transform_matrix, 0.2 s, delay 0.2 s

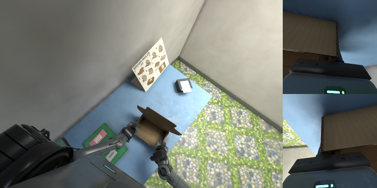R 250 -139 823, 43 -3 -90, 7 100 0, 13. L 267 105 825, 43 -4 -90, 8 100 0, 15. Base. Camera 209 27 1775, 32 18 -93, 49 -87 0
right matrix: -0.898 0.075 0.434 0.250 0.070 0.997 -0.028 -0.139 -0.435 0.005 -0.901 0.823; gripper: 0.013
left matrix: -0.899 0.077 0.432 0.267 0.068 0.997 -0.036 0.105 -0.433 -0.003 -0.901 0.825; gripper: 0.015
base: 0.000 0.000 0.000

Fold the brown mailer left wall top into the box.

right matrix: -0.880 0.074 0.469 0.248 0.066 0.997 -0.035 -0.144 -0.471 0.000 -0.882 0.809; gripper: 0.004
left matrix: -0.883 0.075 0.464 0.269 0.068 0.997 -0.033 0.107 -0.465 0.003 -0.885 0.826; gripper: 0.010
